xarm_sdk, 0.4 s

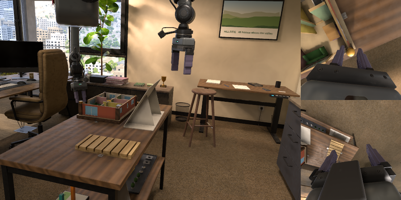R 367 -388 434, 0 0 -100, 0 -100 0, 94. L 44 359 123, 8 -23 -97, -94 -34 0, 40. Base. Camera -89 -1214 544, 36 90 -25, 93 -36 5
right.set_servo_cartesian([366.9, -388.3, 433.6, 180.0, 0.0, 0.0])
right.set_gripper_position(850)
left.set_servo_cartesian([44.4, 358.8, 122.7, -179.9, -14.3, -70.4])
left.set_gripper_position(362)
base.move(0.0, 0.0, 0.0)

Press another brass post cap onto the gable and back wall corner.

right.set_servo_cartesian([366.8, -388.2, 433.5, 180.0, 0.0, 0.0])
left.set_servo_cartesian([46.4, 361.0, 144.5, -180.0, -14.2, -70.1])
base.move(-0.1, -0.1, 0.0)
